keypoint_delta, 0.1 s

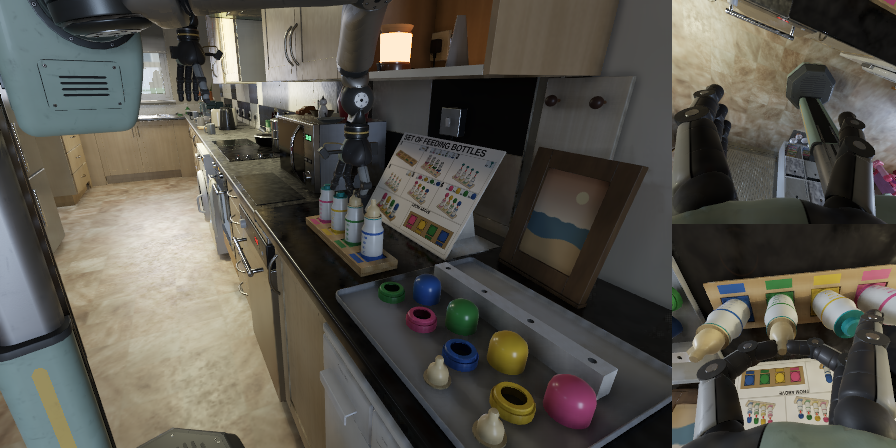R 48 263 862, 0 100 3, -41 -3 91, 7, tips 0 -15 128, 23 90 140, 0 10 129, -23 90 140. L -411 32 1103, 0 100 1, 63 1 -77, 126, tips 0 76 145, 23 -74 147, 0 -74 147, -23 -74 147. Base. Camera 1331, 0 37 93, 100 0 0

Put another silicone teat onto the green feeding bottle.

R500500500498499503501500495t500500500i500501499m500500500r500501499 L500500500 B500500500
